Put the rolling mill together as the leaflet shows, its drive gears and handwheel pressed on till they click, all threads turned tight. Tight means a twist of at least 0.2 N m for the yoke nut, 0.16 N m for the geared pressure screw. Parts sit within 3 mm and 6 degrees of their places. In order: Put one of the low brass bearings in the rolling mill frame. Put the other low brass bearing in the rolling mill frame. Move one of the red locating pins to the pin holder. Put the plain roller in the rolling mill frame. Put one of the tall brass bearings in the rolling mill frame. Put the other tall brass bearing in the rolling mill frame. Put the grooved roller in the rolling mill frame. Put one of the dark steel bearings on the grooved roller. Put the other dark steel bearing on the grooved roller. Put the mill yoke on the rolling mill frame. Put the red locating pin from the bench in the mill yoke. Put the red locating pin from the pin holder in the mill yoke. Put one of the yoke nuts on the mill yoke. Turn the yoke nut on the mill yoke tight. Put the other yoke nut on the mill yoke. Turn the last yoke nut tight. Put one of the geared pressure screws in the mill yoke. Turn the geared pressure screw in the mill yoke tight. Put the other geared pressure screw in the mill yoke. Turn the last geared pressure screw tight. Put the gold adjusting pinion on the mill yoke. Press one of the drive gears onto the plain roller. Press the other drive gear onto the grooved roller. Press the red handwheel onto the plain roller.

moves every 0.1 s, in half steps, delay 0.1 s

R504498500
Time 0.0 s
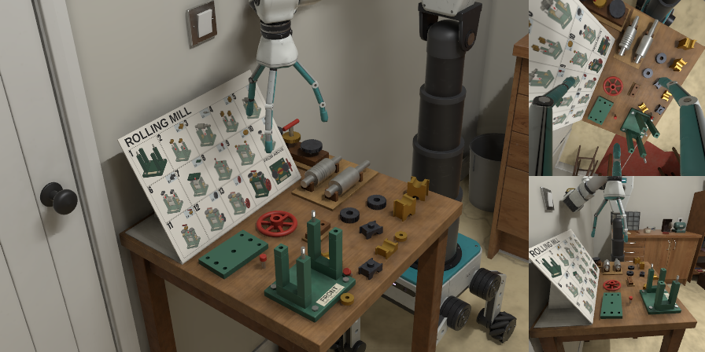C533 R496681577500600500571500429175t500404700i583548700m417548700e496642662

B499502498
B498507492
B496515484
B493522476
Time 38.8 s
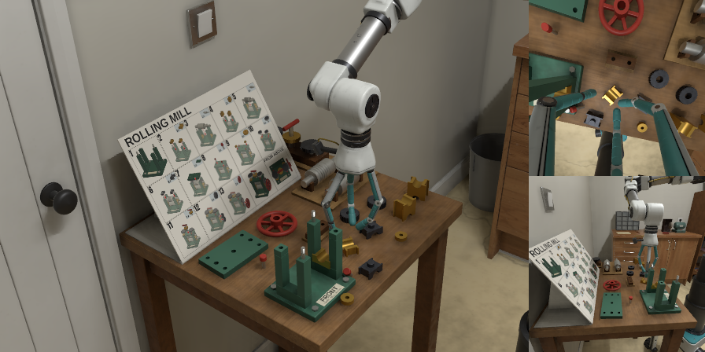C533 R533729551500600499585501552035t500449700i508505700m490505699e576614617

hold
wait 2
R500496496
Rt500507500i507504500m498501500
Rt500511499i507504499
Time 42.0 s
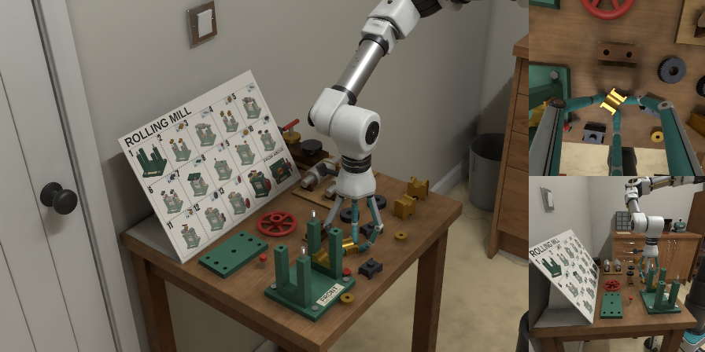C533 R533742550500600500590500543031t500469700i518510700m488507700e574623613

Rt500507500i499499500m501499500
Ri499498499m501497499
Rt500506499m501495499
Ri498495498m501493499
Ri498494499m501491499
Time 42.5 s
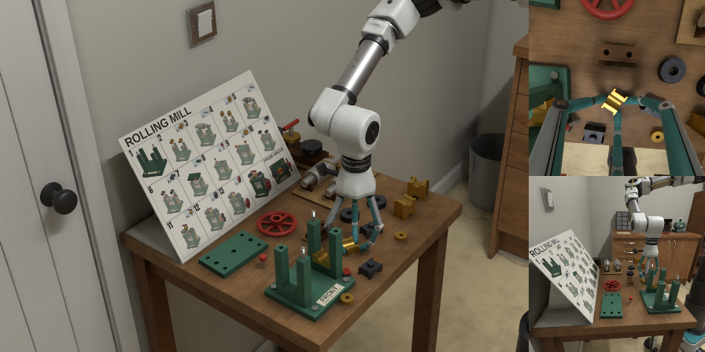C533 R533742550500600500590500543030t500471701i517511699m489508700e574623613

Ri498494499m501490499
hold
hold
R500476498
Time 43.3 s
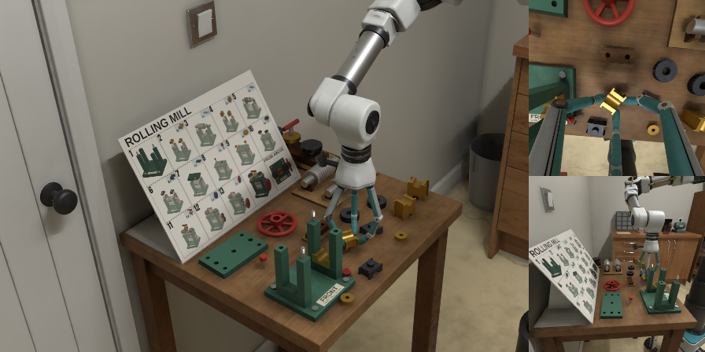C533 R533735550500600500590500543030t500469701i516509699m488505700e575620615

R495346486500482498500
R478350466500472498500
R460362445502466498500
R439390418502460500500
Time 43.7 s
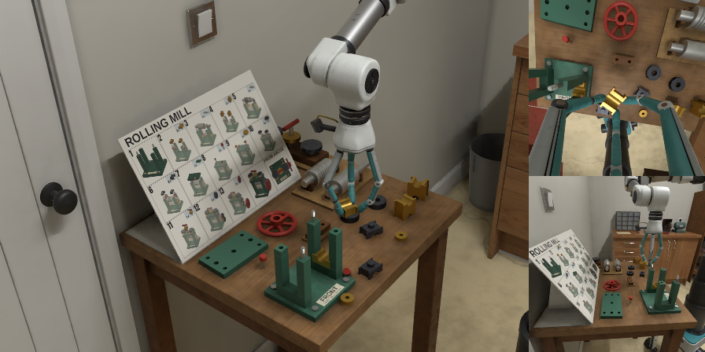C533 R531709546500600499584500554029t500469701i516509699m488505700e574605617

R423416396502458500500
R414438382500458500500e412476406
R408452375500458500500
R405464371500460500500
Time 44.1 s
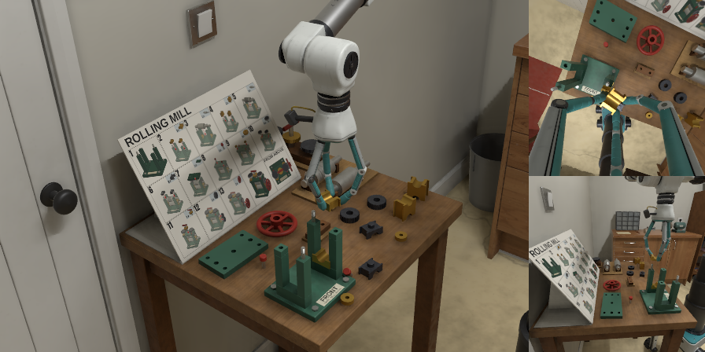C533 R518698530500600500570500572029t500469701i516509699m488505700e560600603

R406482373500464502500
R423518393500472502500
R441550418500480502500
R465562450498488502500
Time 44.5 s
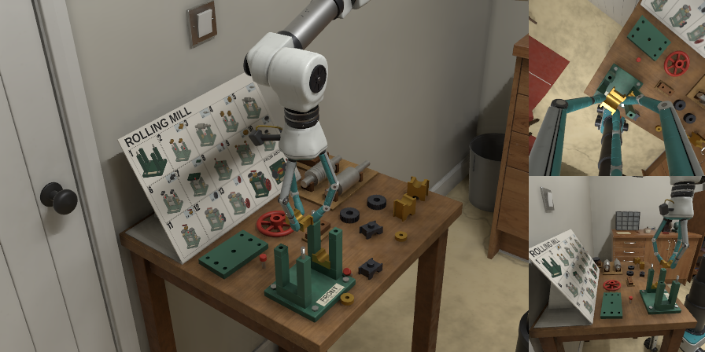C533 R504699513501600500557499582029t500469701i516509699m488505700e549603585

R484558475
R495540490
R500524496
R502512498
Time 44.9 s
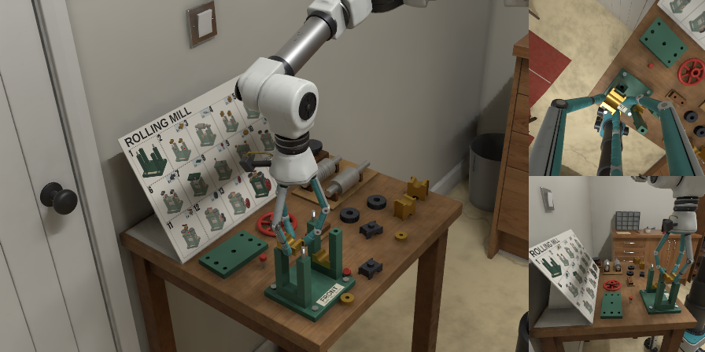C533 R502707510500600500554500584029t500469701i516509699m488505700e548608582

hold
hold
hold
hold
hold
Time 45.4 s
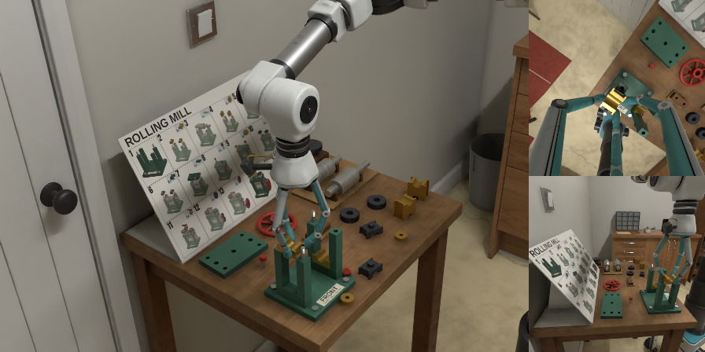C533 R502708510500600499554501584029t500469701i516509699m488505700e548609582

R504496500496500502500
R504498500
R504504500496502502500
R504510500
R502512498
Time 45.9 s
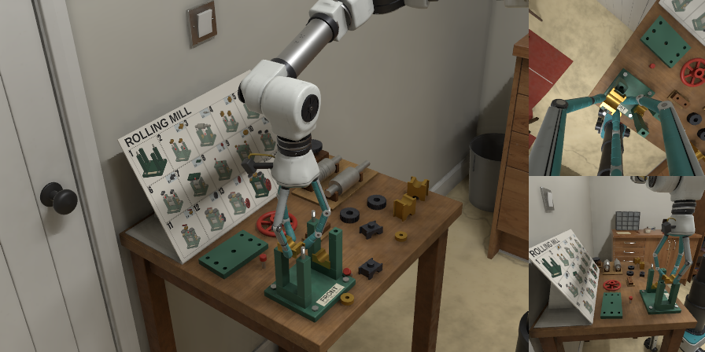C533 R502708510499600498555502584029t500469701i516509699m488505700e549609583

R502512498
R500512498
R502512496
hold
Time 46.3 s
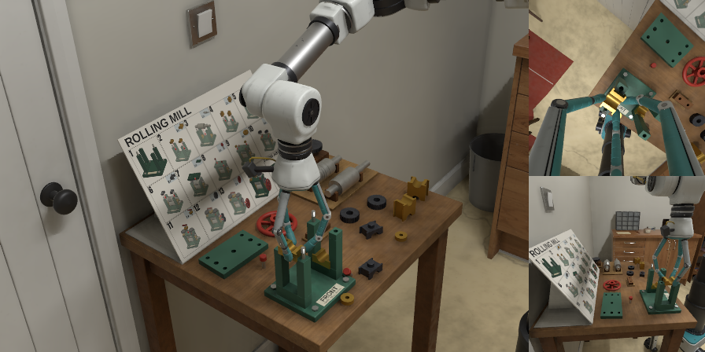C533 R502710510499600497555503583029t500469701i516509699m488505700e549610583

R502504496
hold
hold
hold
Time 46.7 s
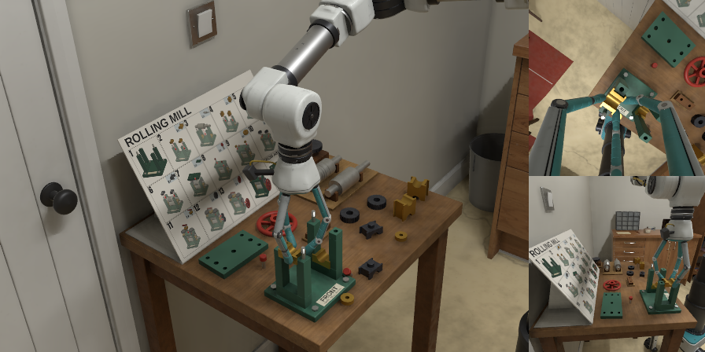C533 R502712510499600497555503583029t500469701i516509699m488505700e549611583

R502524498
R502550498
R502578498
R500588498
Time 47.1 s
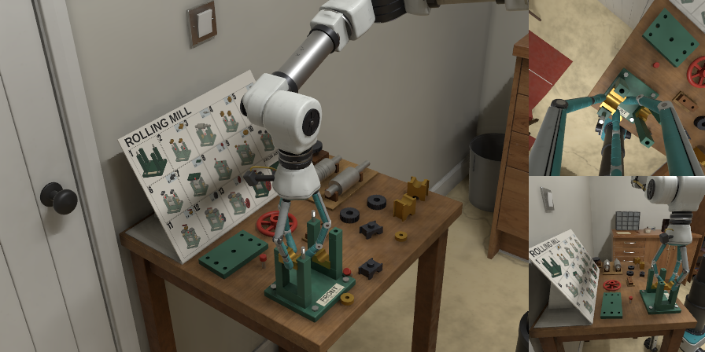C533 R502716510499600497555503583029t500469701i516509699m488505700e549613582

R500586498
R502574498
R502552498
hold
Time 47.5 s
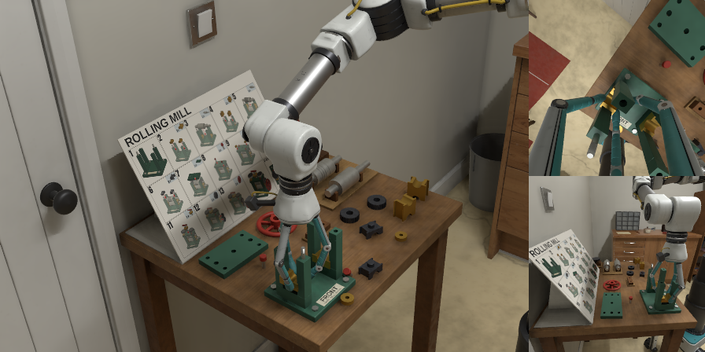C533 R502731510500600497555503583029t500469701i516509699m488505700e549622579

hold
hold
hold
Rt500492500i502502501m498505499
Ri502503501m498506499
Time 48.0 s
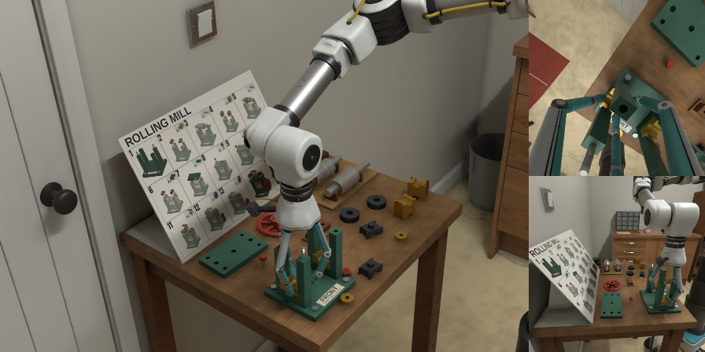C533 R502732510499600497555503583030t500469701i516509699m488505700e550623579

Rt500492500i503504501m499507499
Rt500493499i501501500m499501500
Rt500496499i499499500m500497500
Rt500499499
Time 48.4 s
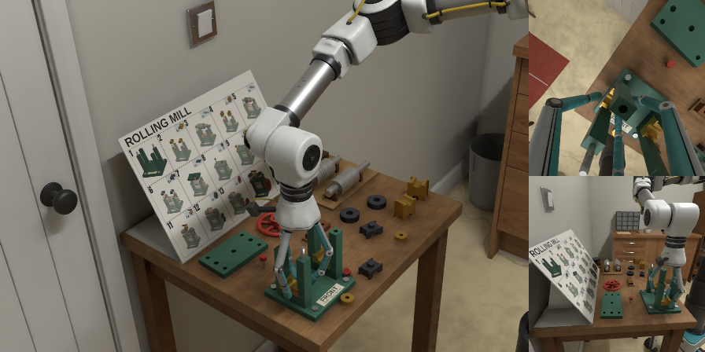C533 R502732510499600497555503583042t500459701i519512700m487512699e550623579

Rt500502499
Ri500499500
hold
Rt500501500
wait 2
R502474498
R502444498
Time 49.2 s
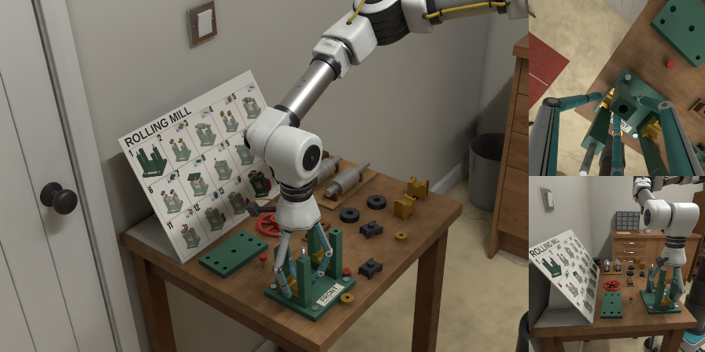C533 R502732510499600497555503583038t500460699i518510700m486508699e550623579

R504400500498496502500e498438526
R510368503498492506500
R533354514495484512500
R562360528491476519500
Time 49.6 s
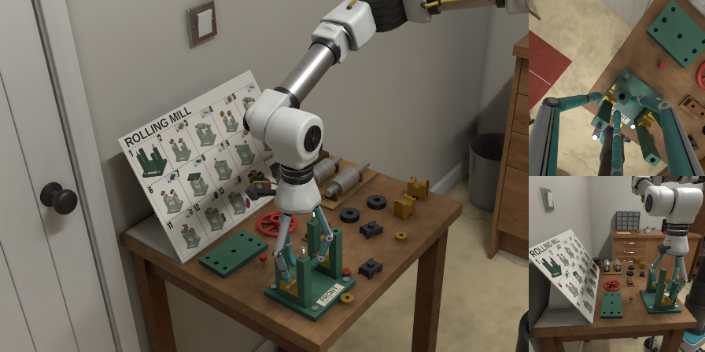C533 R502720510498600496554504584038t500460699i518510700m486508699e550615583

R601400547490468525500
R630448563488462529500
R646508570490460529500
R640554566490460529500
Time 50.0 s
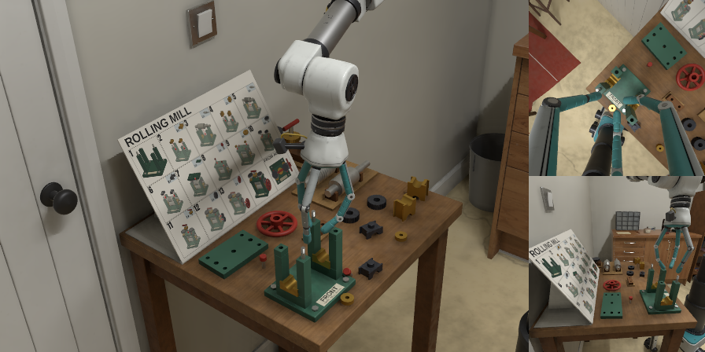C533 R517703518484598489537516592038t500460699i518510700m486508699e563603606

R613594548492466526500
R578616527495474522500e561568546
R545610511e533562520
R522590502
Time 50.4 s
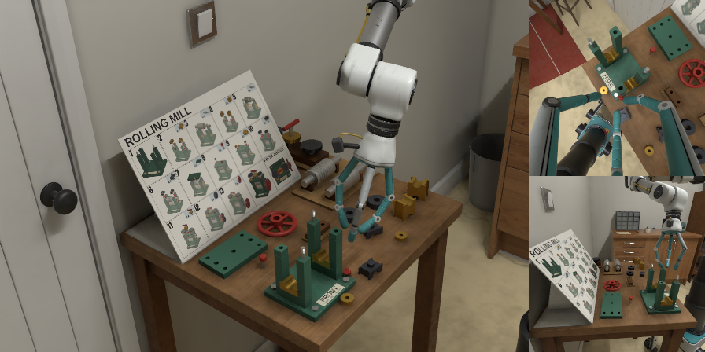C533 R532717526473594481517524596038t500460699i518510700m486508699e574612616

R510556499
hold
hold
R502502498
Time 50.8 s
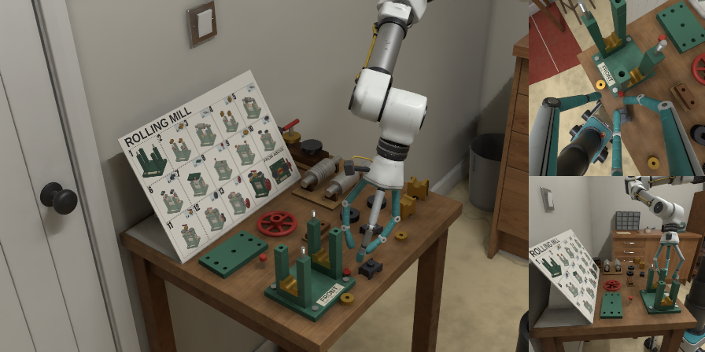C533 R534726526472594481515524596038t500460699i518510700m486508699e575616615

hold
hold
Rt500507500i505503499m504497501
Rt500503502
Rt500503502i506503500m505497501
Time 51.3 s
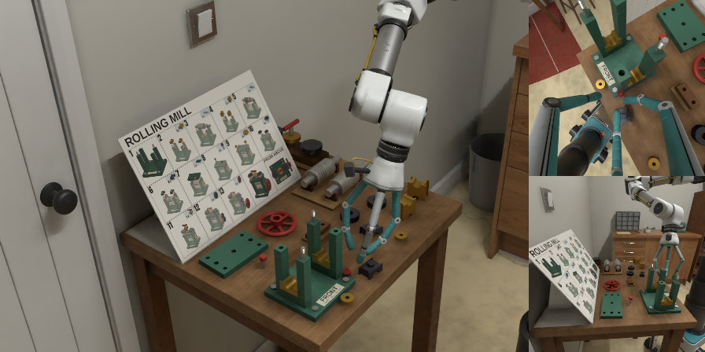C533 R534726526472594481515524596036t500464699i520512699m488507700e575616616

Rt500503502i504502501m505497500
Rt500506500i502501500
Rt500507500i501501500
Rt500507500
